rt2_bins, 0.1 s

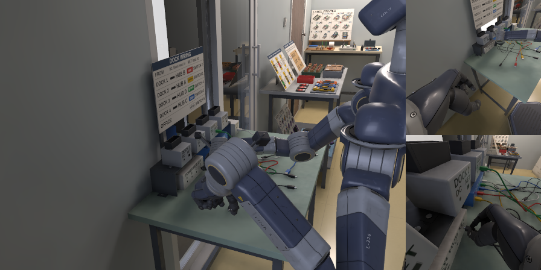R 688 -258 33, 55 -2 -83, -4 -100 0, 0, tips 16 39 123, 16 58 126, 6 45 63, -10 43 56, -22 42 51. L 363 301 274, -15 -34 -93, -91 42 0, 14, tips 15 -26 124, 16 -68 126, 6 -43 74, -10 -41 66, -21 -39 59. Base. Camera 119 891 714, 41 -83 -38, -90 -42 -6

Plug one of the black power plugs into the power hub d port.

0 129 128 128 127 128 127 255 128 128 128 128 128 128 128 128 128 128 128 128 128 128 128 128 128 128 128 128 128 217 128 128 128 128 128 128 128 128 128 128 128 128 128 128 128 128 128 128
